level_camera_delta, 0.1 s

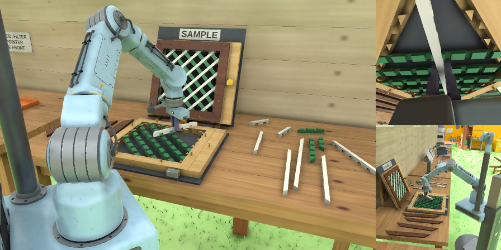R -53 449 1104, 0 100 0, 57 0 -82, 11. Base. Camera 524, 0 37 93, 100 0 0

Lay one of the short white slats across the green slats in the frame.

R449501537500509500489 B500500500
